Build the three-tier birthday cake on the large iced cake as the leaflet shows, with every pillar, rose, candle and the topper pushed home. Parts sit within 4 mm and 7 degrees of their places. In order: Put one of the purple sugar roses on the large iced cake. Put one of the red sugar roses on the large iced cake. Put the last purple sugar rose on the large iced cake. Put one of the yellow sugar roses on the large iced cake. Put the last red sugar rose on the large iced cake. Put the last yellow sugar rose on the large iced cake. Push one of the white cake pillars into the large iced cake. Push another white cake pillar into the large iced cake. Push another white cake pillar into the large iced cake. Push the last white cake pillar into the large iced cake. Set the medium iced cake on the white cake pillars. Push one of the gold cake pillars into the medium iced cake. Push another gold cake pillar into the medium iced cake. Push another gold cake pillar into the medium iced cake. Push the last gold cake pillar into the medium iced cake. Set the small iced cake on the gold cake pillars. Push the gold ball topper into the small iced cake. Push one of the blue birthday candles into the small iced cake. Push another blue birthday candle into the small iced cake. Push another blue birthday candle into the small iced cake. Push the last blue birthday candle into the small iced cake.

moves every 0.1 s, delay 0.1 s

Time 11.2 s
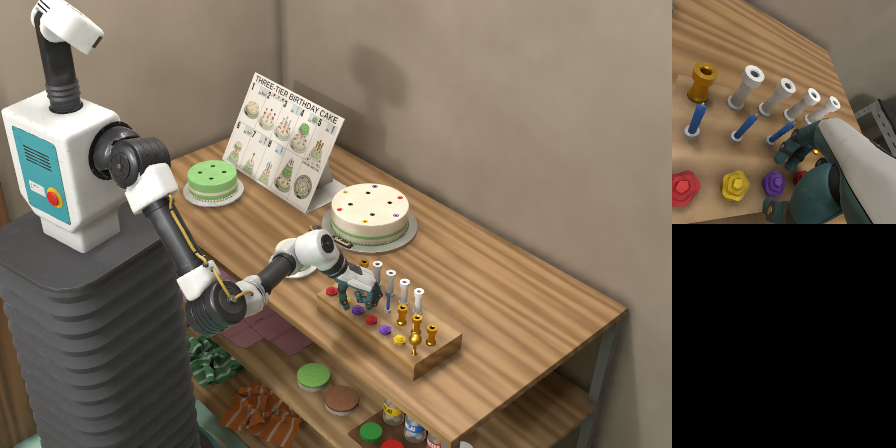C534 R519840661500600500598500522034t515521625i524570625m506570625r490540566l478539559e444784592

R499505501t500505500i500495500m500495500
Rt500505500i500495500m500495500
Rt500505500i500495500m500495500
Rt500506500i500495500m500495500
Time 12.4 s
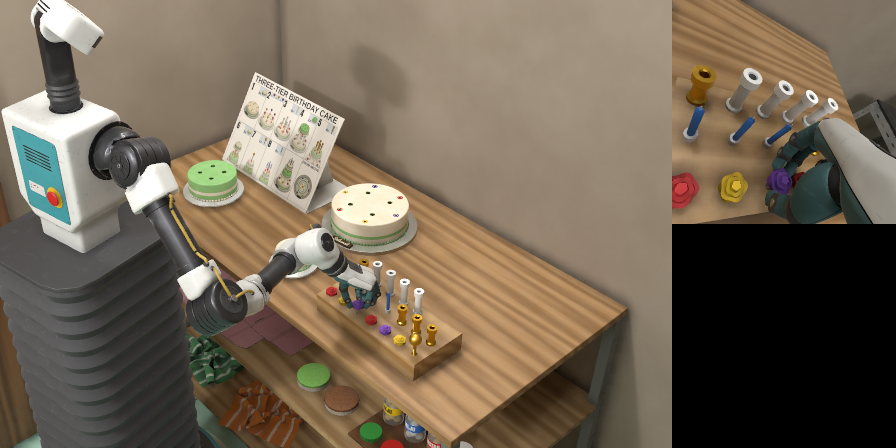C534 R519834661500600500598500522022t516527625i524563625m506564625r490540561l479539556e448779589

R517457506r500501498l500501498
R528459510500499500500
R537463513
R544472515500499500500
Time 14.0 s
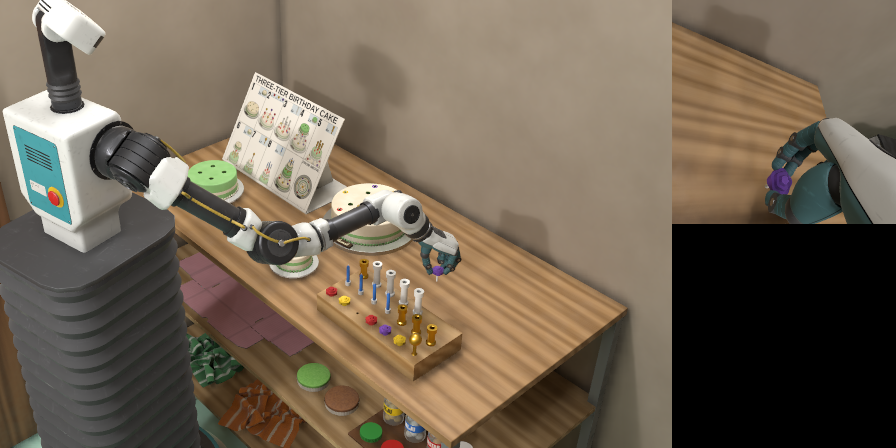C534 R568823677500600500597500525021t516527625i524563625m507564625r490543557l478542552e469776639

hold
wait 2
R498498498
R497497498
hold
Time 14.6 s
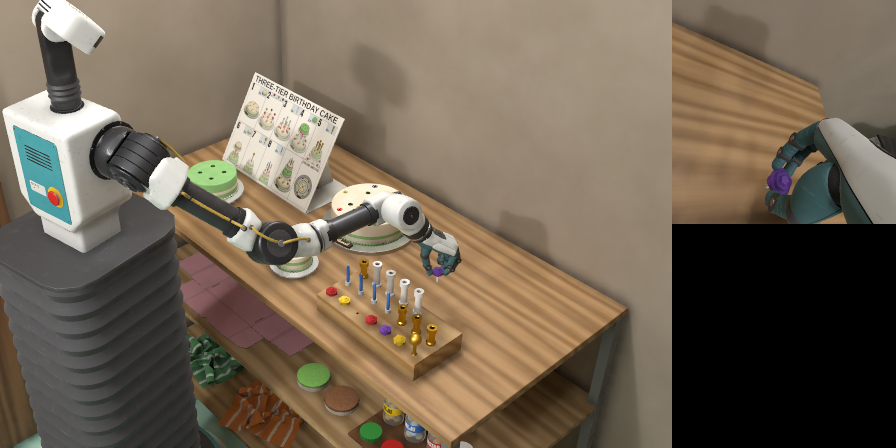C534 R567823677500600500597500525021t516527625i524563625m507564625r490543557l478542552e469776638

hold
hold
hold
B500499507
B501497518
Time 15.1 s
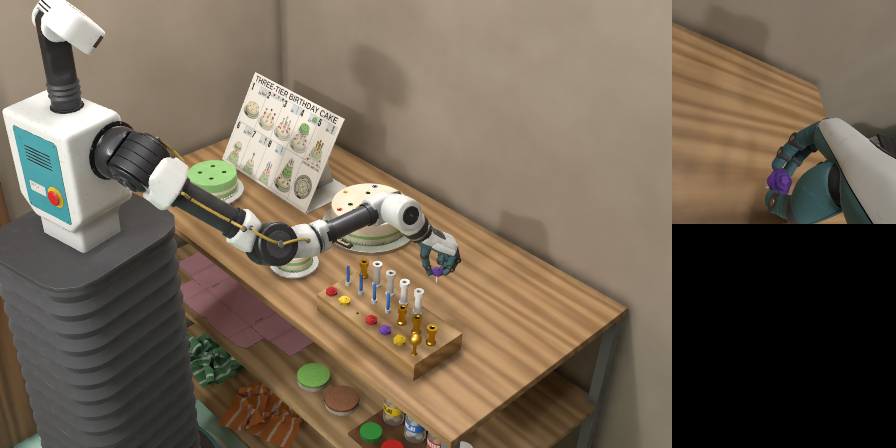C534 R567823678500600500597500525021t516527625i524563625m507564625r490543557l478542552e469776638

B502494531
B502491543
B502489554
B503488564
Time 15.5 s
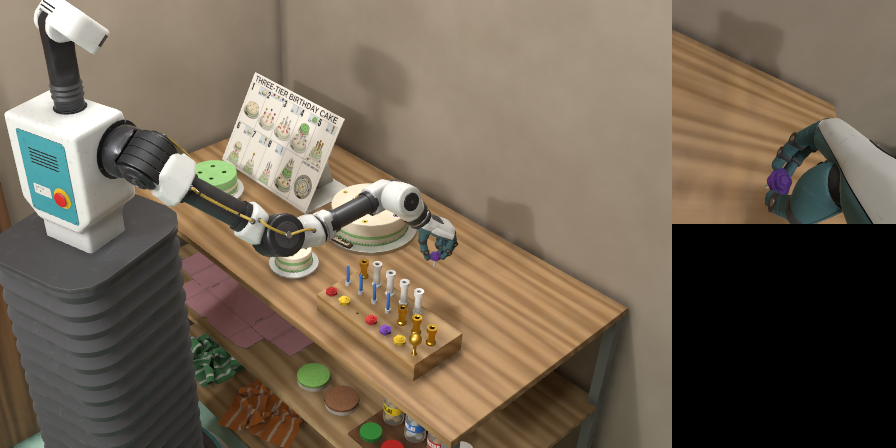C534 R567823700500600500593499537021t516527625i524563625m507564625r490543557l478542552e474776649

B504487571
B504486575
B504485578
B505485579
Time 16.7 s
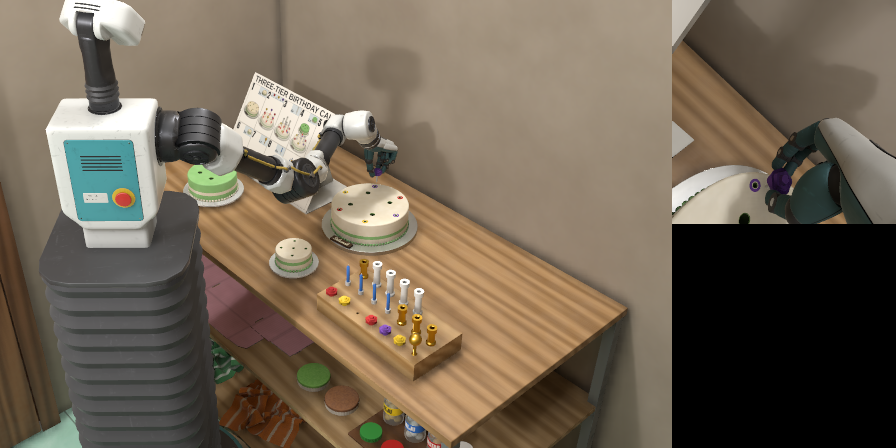C534 R531823795500600500561500579021t516528624i524563625m507564625r490543556l478542551e478776704

hold
hold
R501497496 B500500501
R503498494
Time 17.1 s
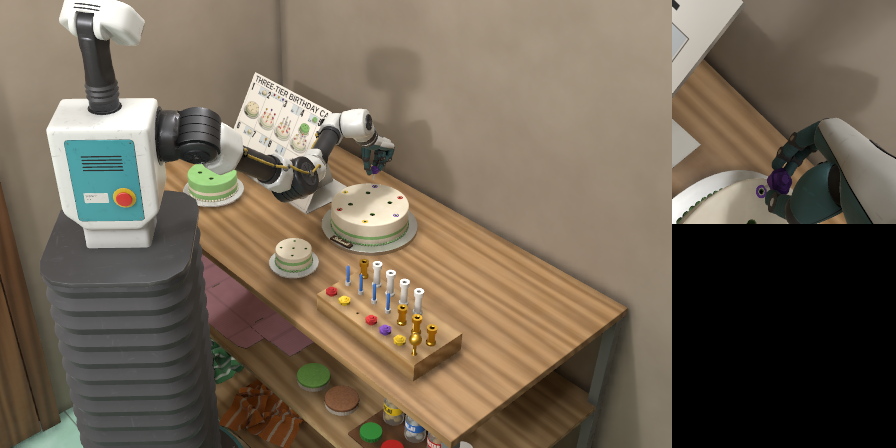C534 R531823795500600500560499580021t516528624i524563625m507564625r490543556l478542551e478776704

R503503494500501500500
R501509496
R499508497
hold
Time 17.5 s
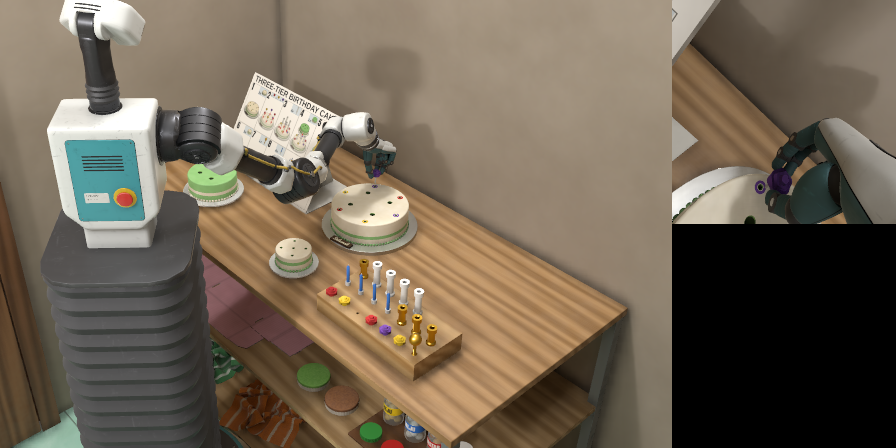C534 R532826794500600500561500579021t516528624i524563625m507564625r490543556l478542551e478777703

hold
hold
hold
R498499500500500498500
R497500501500500496500
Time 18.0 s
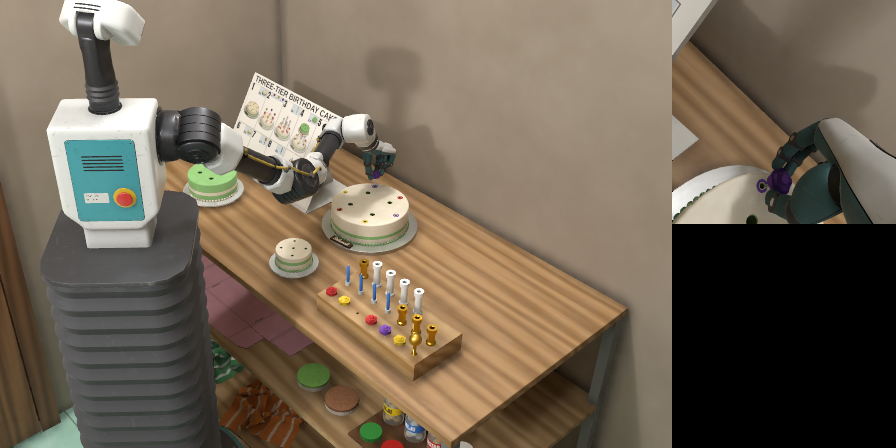C534 R532826794501600500561499579021t516528624i524563625m507564625r490543556l478542551e478777703

R497502501
R498502500
R499504499
R498505499
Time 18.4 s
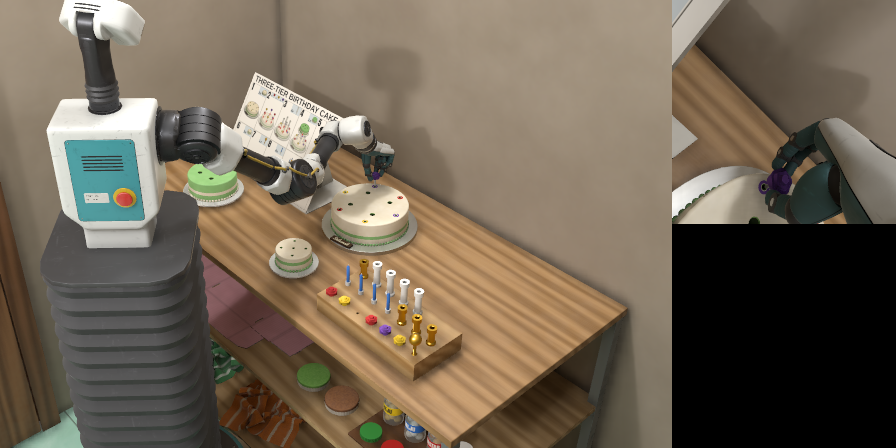C534 R532827794504600500561498579021t516528624i524563625m507564625r490543556l478542551e477778703

R499504499
hold
hold
hold
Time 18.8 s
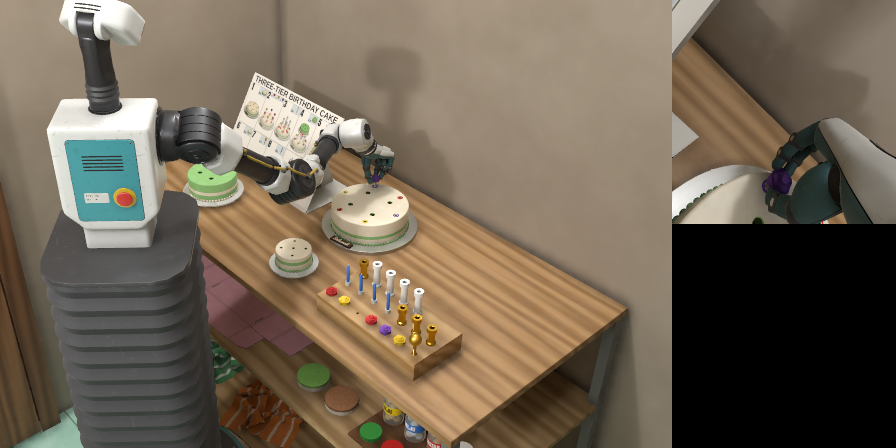C534 R532829795504600500561498579021t516528624i524563625m507564625r490543556l478542551e476778704

R498507498t500509498m499494498
R498515498
R498513499
hold
hold
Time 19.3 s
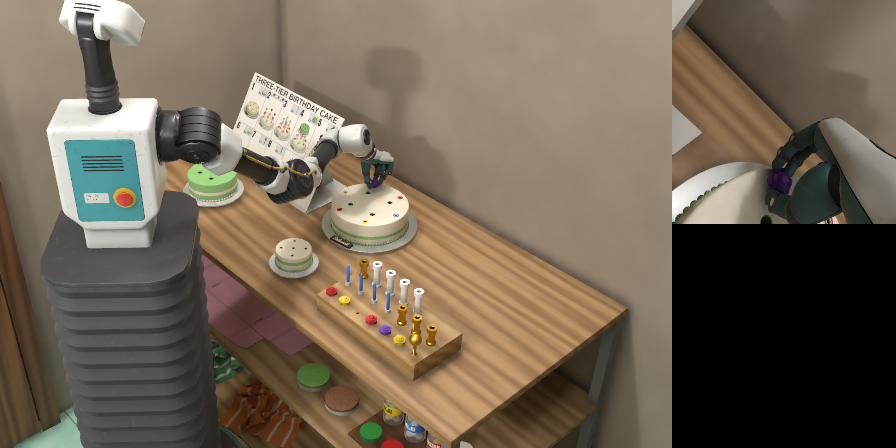C534 R532834795504600500561498579021t516528624i524563625m506564625r490543556l478542551e475778705

R499499498
hold
R499498498t500504499i500498499m500497499
Rt499500500i500499500m500499500
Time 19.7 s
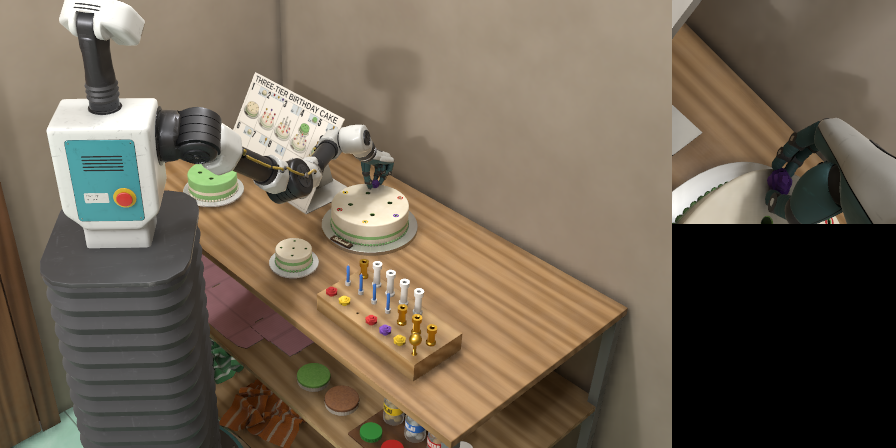C534 R532834795504600500561498579021t516528624i524563625m506564625r490543556l478542551e475778705

R499497499t500498500i500502500m500502500
Rt500496500i500505500m500504500
Rt500494500i500509500m500507500r500499502l500499501
Rt500496500i500507500r500498505l501498505
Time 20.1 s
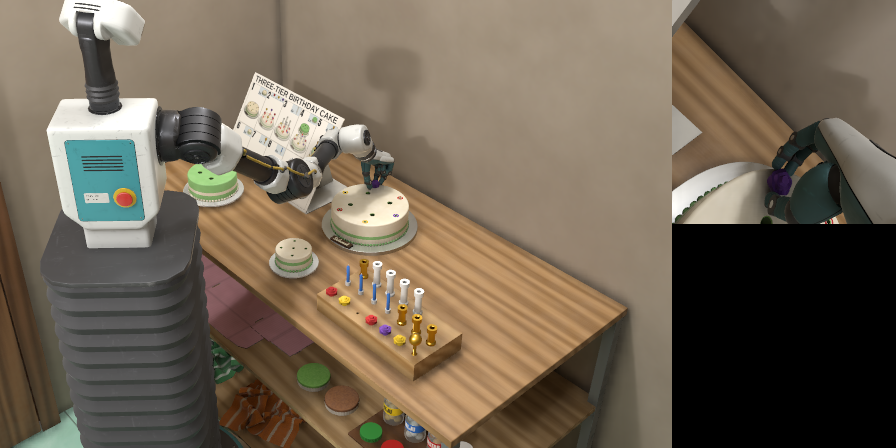C534 R532834795504600500561498579026t516525624i524565625m506566625r490543556l478542551e475778705

Rr500499504l501499504
R499496498t500495500i500505500m501505500r500497504l501498504
R499487498t500489500i500510500m501510500r500498504l501499504
R498477497t500491500
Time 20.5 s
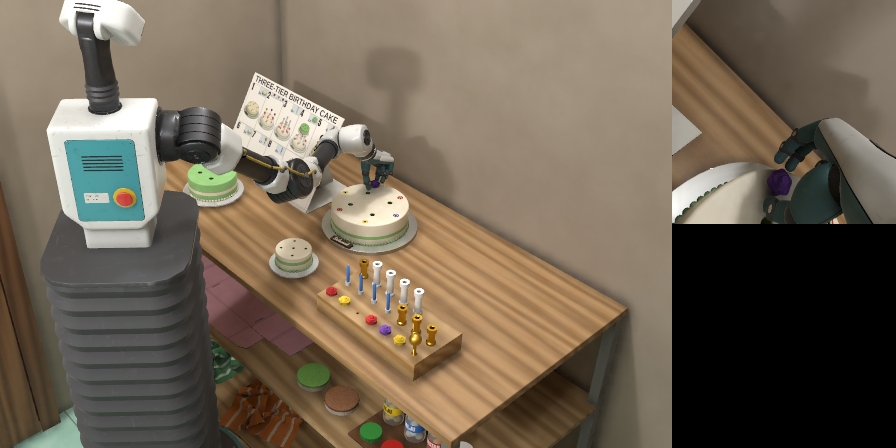C534 R532833794504600500561498579041t515519624i524574625m506574626r490540561l479539556e475779704

R490474487500500499500r500500502l500500503
R480477474499501499500t500499500r500500502
R470484462498501498500
R466487457498502498500r500500502
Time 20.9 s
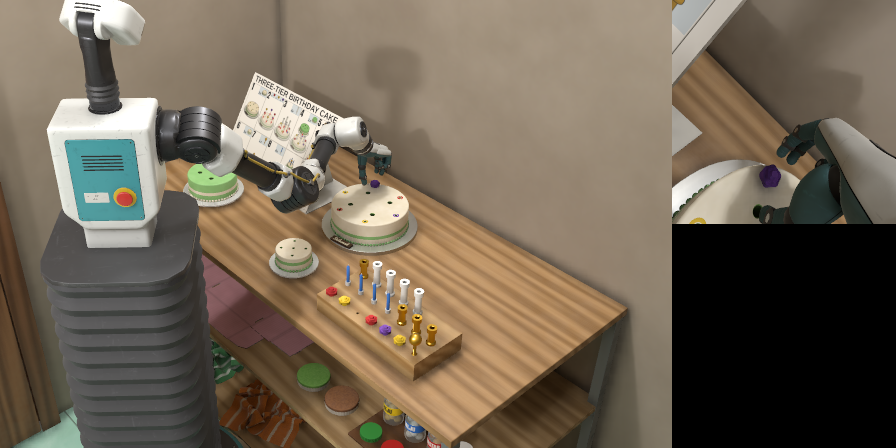C534 R528826790505600500561497579055t515512624i524581625m507581626r490540564l479539559e479781696

R463492455497502498500
R463494455497501498500
R463495455497501498500
R465496456497502498500
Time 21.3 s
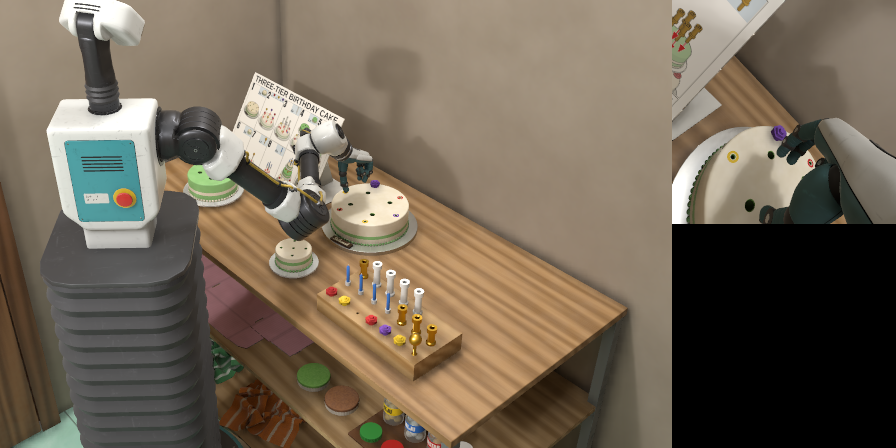C534 R513822770509600496563497578055t515512624i524582625m507582626r490540566l479539560e487783670

R464497456497502499500
R464497455497502499500
R464498455497501498500
R464499456497501498500
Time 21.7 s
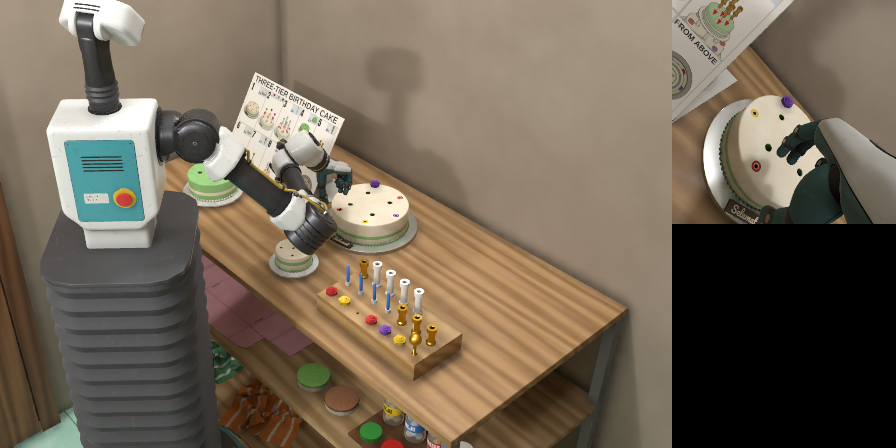C534 R500821752512599493565498576055t515512624i524582625m507582626r490540566l479539560e490780655

R465501458497502498500
R467502461497502498500
R471503466497502499500
R475504471497501499500
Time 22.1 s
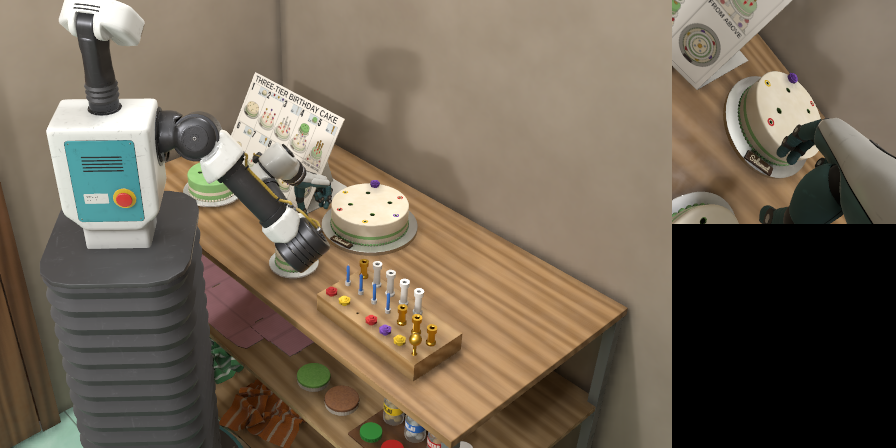C534 R488821737514598490566498575055t515512624i524582625m507582626r490540566l479539560e484785645

R481506478
R485508485498500499500
R491505492
R496502498
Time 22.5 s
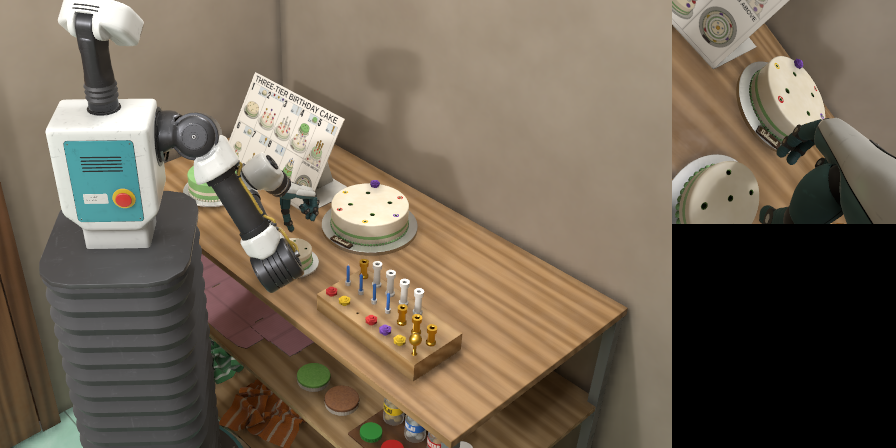C534 R481824727516598488567499574055t515512624i524582625m507582626r490540566l479539560e471792637

hold
hold
hold
hold
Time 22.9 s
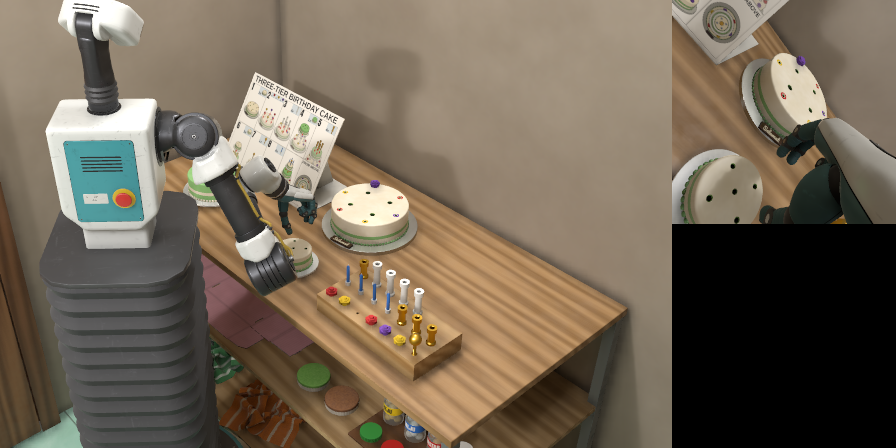C534 R480825726516598487567499574055t515512624i524582625m507582626r490540566l479539560e469792636

hold
R498499503
R498500504
hold
hold
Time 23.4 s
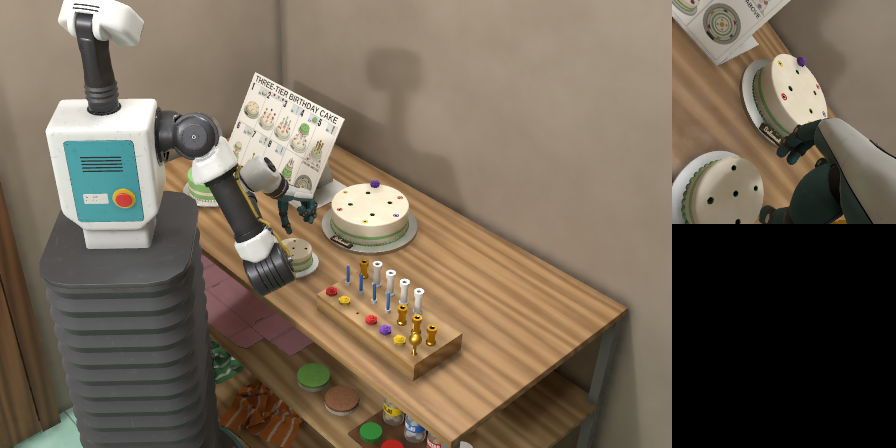C534 R480825727516598487567499574055t515512624i524582625m507582626r490540566l479539560e468793637

hold
B499499500
B495497504
B489494509
B483490514
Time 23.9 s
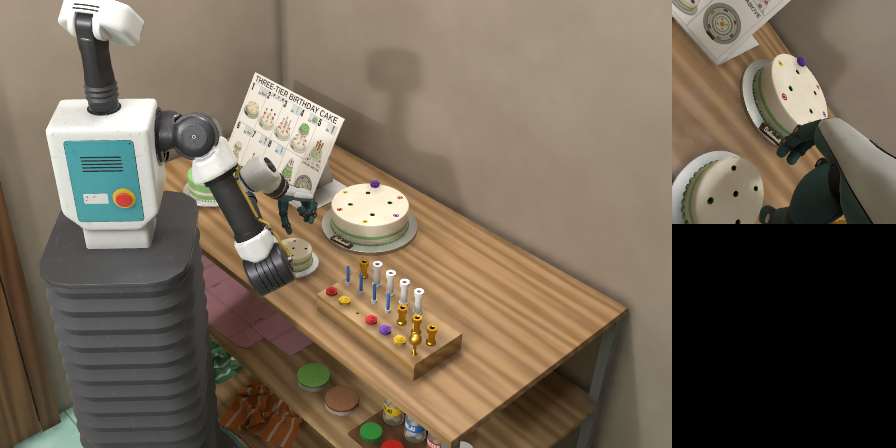C534 R480825727516598487566499575055t515512624i524582625m507582626r490540566l479539560e470793636

B477486519
B471483523
B467480527
B463478531
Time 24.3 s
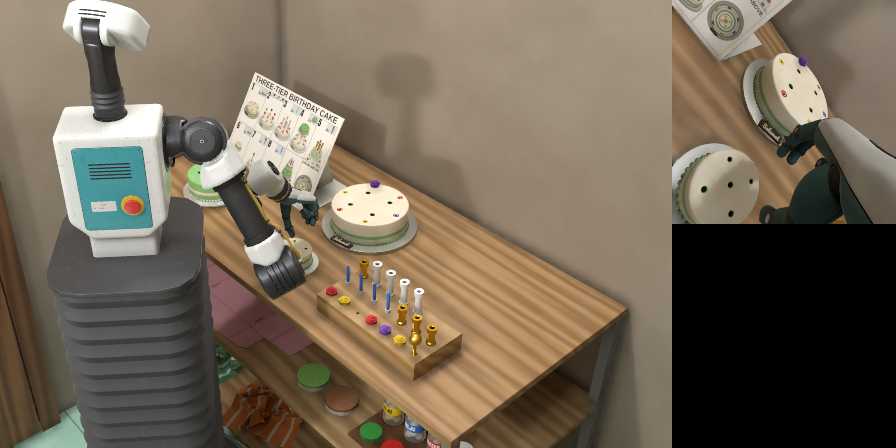C534 R482825723516598488563499578055t515512624i524582625m507582626r490540566l479539560e476793632

B461476533
B458474535
B457473535
B457474535
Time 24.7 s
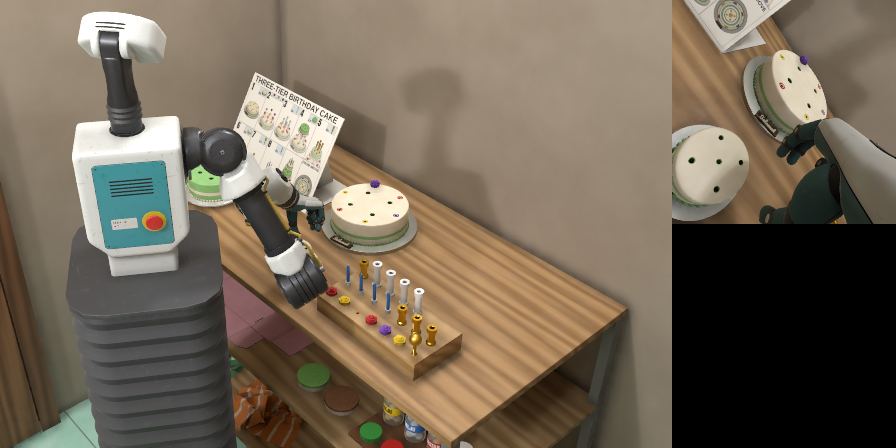C534 R487825716518598489555499584055t515512624i524582625m507582626r490540566l479539560e489793625

B459475534
B461476533
B464478531
B467480528
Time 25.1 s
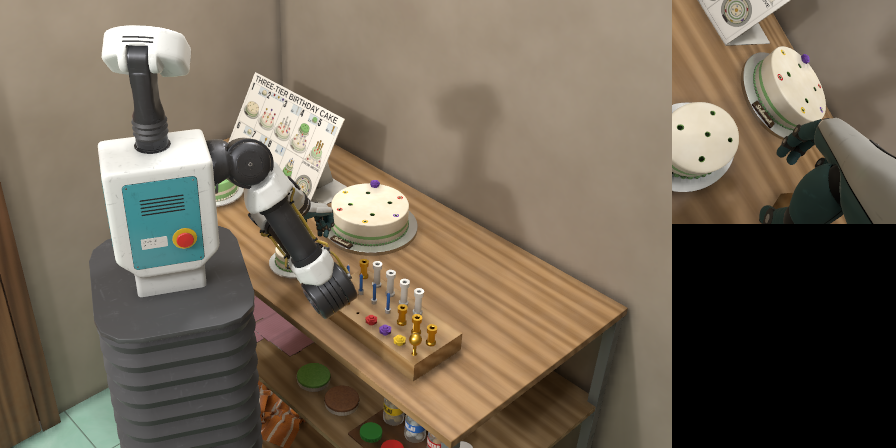C534 R492825709518598491546499589055t515512624i524582625m507582626r490540566l479539560e503793619

B472483523
B477486519
B483490514
B489494509
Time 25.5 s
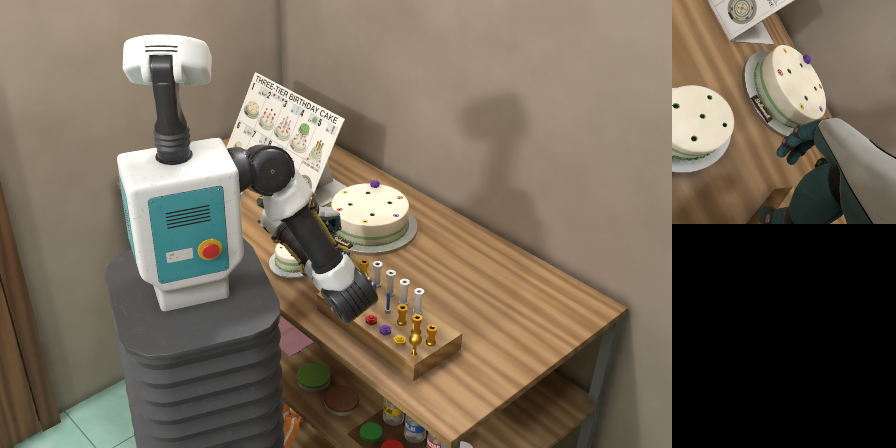C534 R497825704519598493539499592055t515512624i524582625m507582626r490540566l479539560e514794615

hold
hold
hold
hold
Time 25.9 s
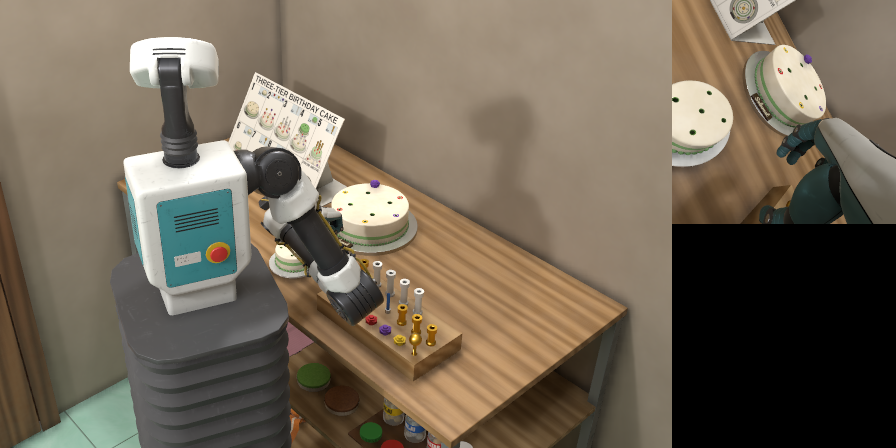C534 R497825704519598493538499592055t515512624i524582625m507582626r490540566l479539560e515794615

hold
hold
R500492495500501499500
R500486489499501498500
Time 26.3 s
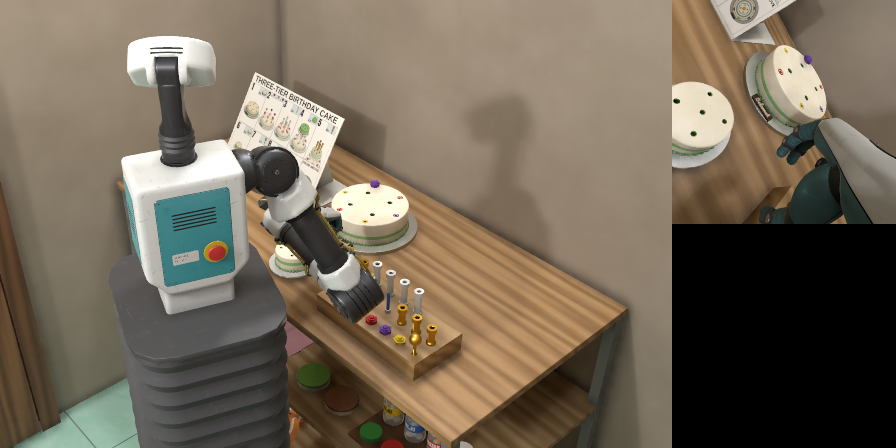C534 R497825704519598493538499592055t515512624i524582625m507582626r490540566l479539560e516793615

R501484479498502496500
R503487471497503494500
R505491465496504493500
R505495464496504493500
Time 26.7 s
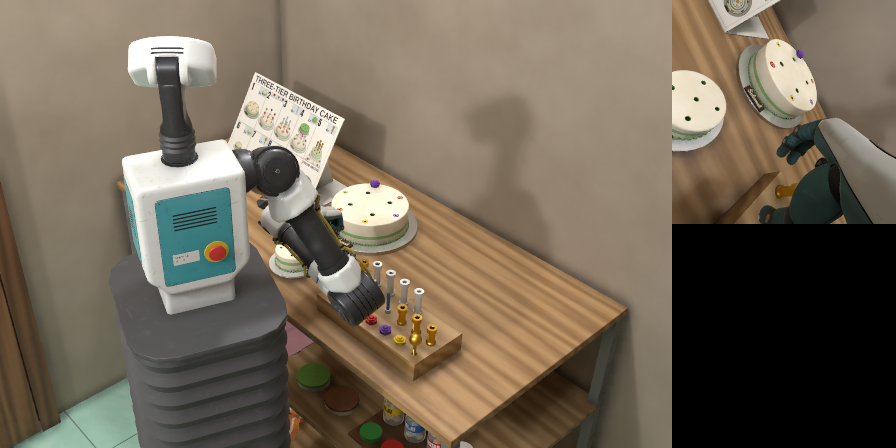C534 R499820696523597490541499591055t515512624i524582625m507582626r490540566l479539560e515793610

R505500467496503494500
R504504473497503495500
R502507480497502496500
R501509487498501497500
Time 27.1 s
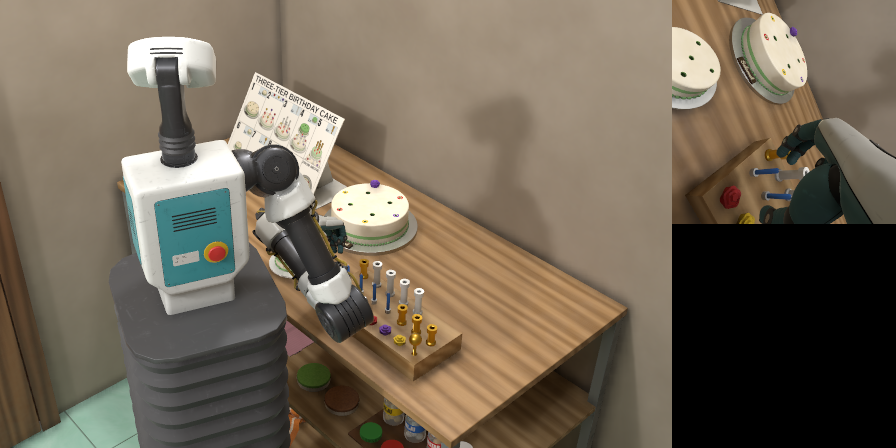C534 R502820681531594484545500589055t515512624i524582625m507582626r490540566l479539560e507792596

R500507494
hold
hold
hold
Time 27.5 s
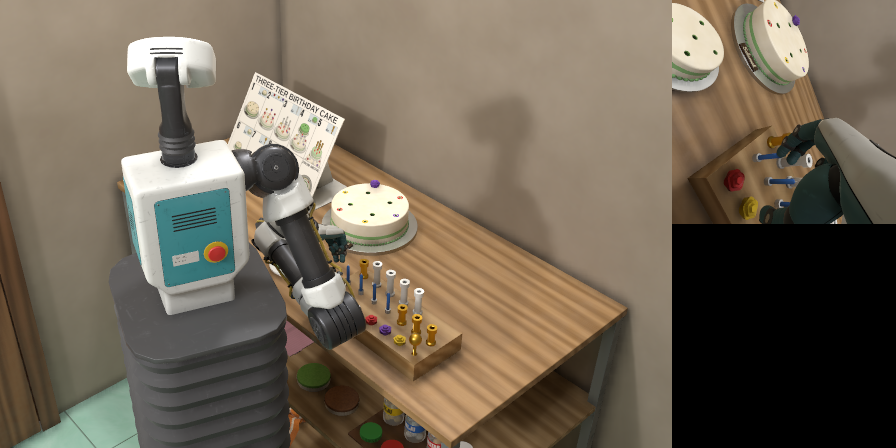C534 R503822679533593483546500589055t515512624i524582625m507582626r490540566l479539560e506792593

R497512501t500505500i500495500m500495500
R497525501
R497531501t500505500i500495500m500494500
R497528501t500504500i500495500m500494500
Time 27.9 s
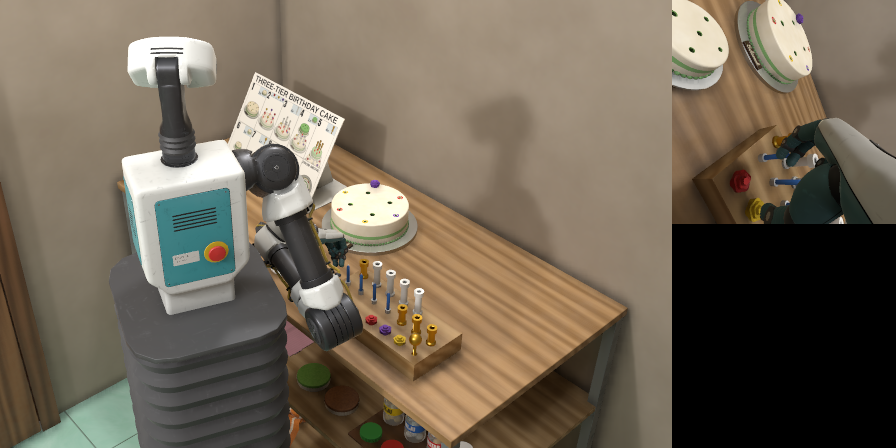C534 R502829679533593483546500589047t515516624i524577625m507577626r490540566l479539560e503792591

R498523501t500504500i500495500m500494500
R498520500t500504500i500496500m500494500
R499515500t499504500i500496500m500494500
R499511500t499504500i500496500m500494500
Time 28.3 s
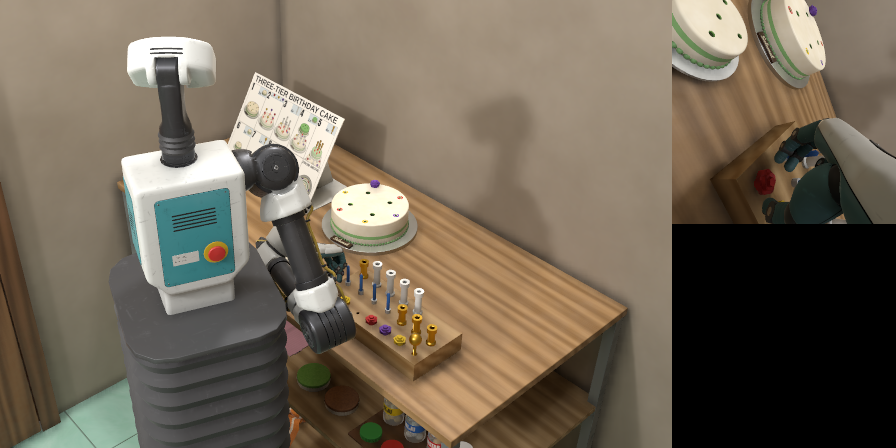C534 R502838679533593483546500589037t516520624i524572625m507570626r490540566l479539560e501793590

R499505501t500504500i500496500m500494500
Rt500505500i500496500m500494500
Rt500505500i500496500m500494499
Rt500500499i500496500m500499499
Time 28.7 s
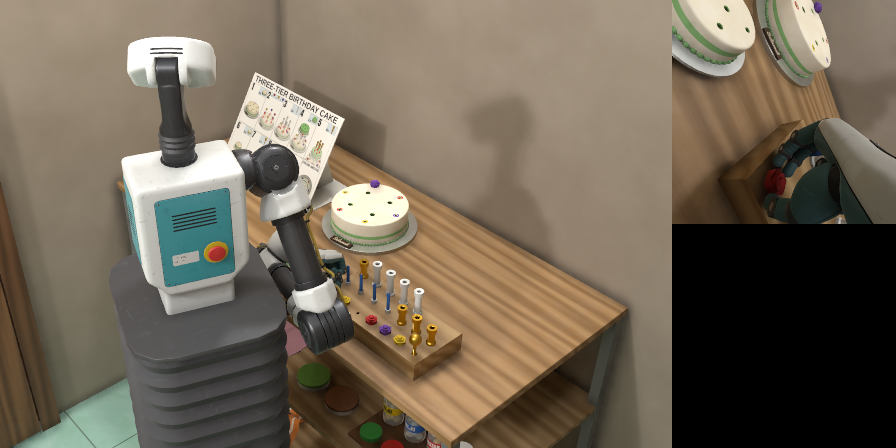C534 R502841679533593483546500589025t515525625i524567625m507563626r490540566l479539560e501793590

Rt500499500i500495500
Ri500495500
Ri500495500
R498495500t500501500i500495500
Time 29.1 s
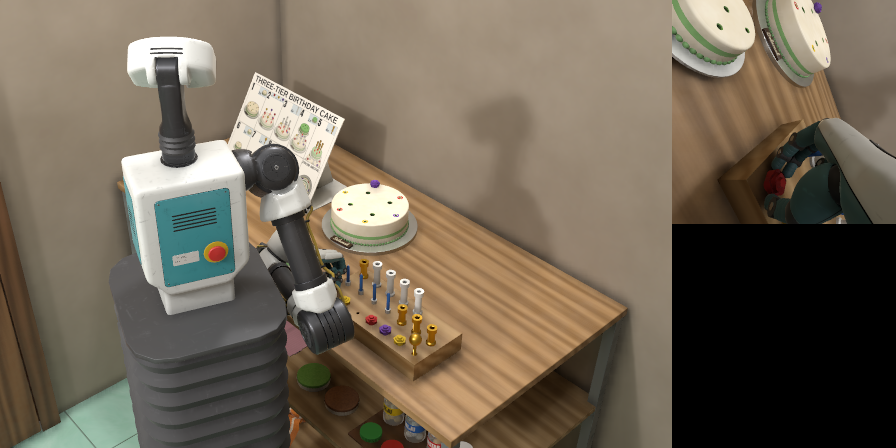C534 R502841679533593483546500589024t515523625i524562626m507563625r490540566l479539560e501793590

R498486500t500506499i499498499m500498499r500501499
R498474500t501510498i499497499m500497499r500500497l501501498
R499463502500500499500t501507499i499499499r500500497l501500497
R499454507502499499500t500506499i500498500m500497500r500500497l501500497
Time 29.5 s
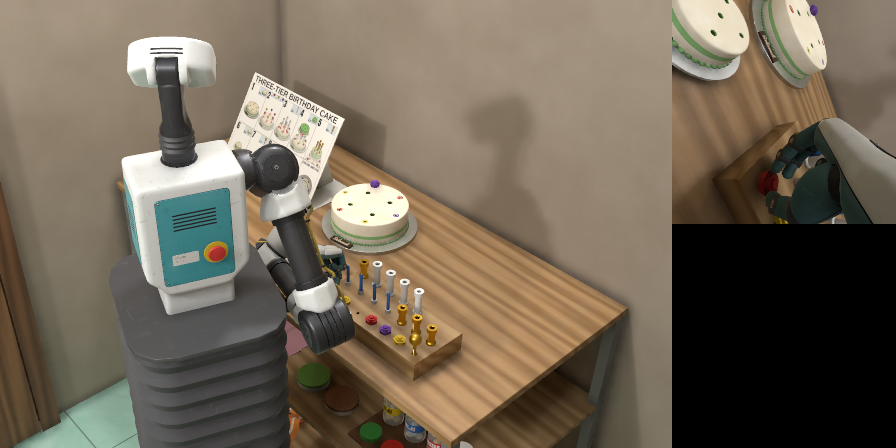C534 R502834679533593483546500589015t515530623i523559625m507560624r490540564l479539558e502793591

R498447515503498498500t500504499i500498499r500500497l500500497
R498447524504496497500t499501501i501497501m500497501r500500503l500500503
R498452535505495496500t500500502i500497501m500497501
R500461544506493495500t500501502i500497501m500496501
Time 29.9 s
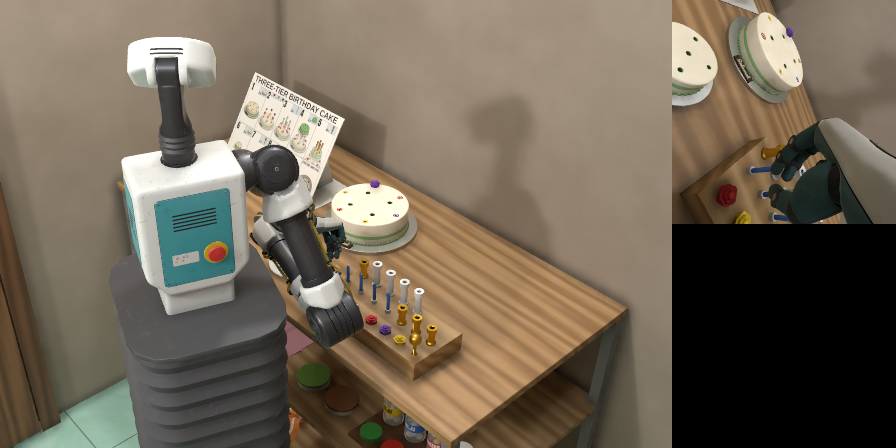C534 R502814686536593489542494590009t515534624i524557625m507557625r490540564l479539558e507795604

R501470551506492495500t500504500i500494500m500495500
R504479555506490496500t500506500m500495500
R507486556505490496500t500506500
R511492557504490496500t500505500
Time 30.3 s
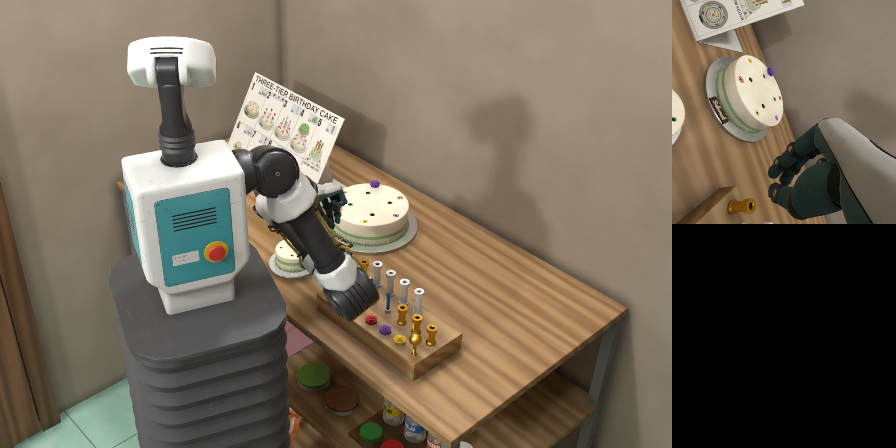C534 R504803707542591501531485594000t515538625i524551626m507552626r490540566l479539560e520791625

R514498558503489497500t500503499i499498499m500498499
R517502556502489497500t500506498i499497499m499497499r500500499l500500499
R520506555501489498500t500508497i499496498m499496498r500500497l500500497
R523510554500489498500t500504499i500498499m500498499
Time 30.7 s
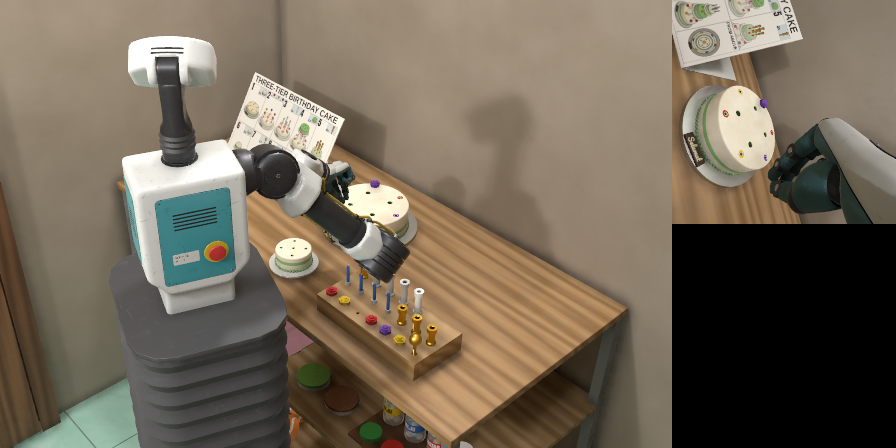C534 R509803727545589509518481597000t515540624i524550626m506550625r490540566l479539559e531781637

R526512552499489499500r500500497l501500497
R529515549498489500500r500501498l500501498
R533516548497489500500r500501498
R536518546496489501500l500501499
